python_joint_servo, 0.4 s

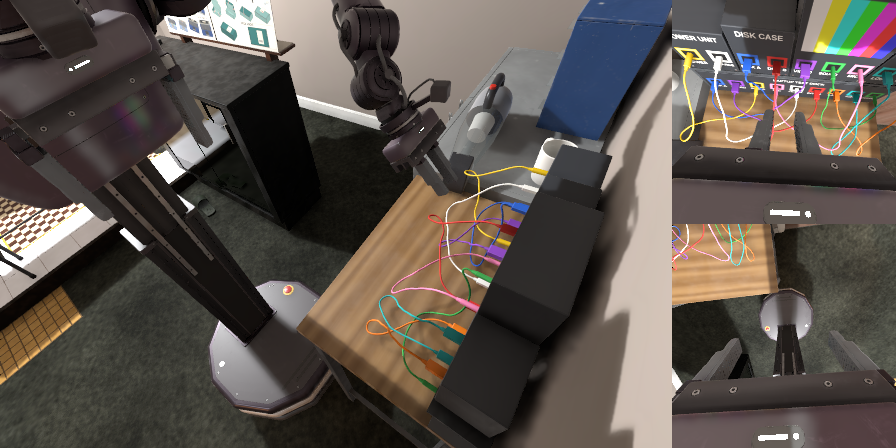R joints 155 16 -111 124 -50 50 -156, 308 -4 495, 0 0 -100, 0 -100 0, 110. L joints 73 90 -102 126 -25 -34 105, 473 344 255, 65 2 -76, 3 -100 0, 26. Torso joints 874. Base. Camera 627 -61 676, -49 41 -77, 77 61 -16
right.servo_j([2.698, 0.288, -1.940, 2.164, -0.871, 0.871, -2.718])
right.gripper.move(0.110)
left.servo_j([1.281, 1.576, -1.776, 2.191, -0.442, -0.589, 1.836])
left.gripper.move(0.026)
torso.move(0.874)
base.move(0.000, 0.000, 0.000)

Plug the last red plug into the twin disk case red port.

right.servo_j([2.696, 0.285, -1.943, 2.161, -0.871, 0.868, -2.720])
left.servo_j([1.284, 1.862, -1.954, 2.477, -0.149, -0.662, 1.570])
left.gripper.move(0.094)
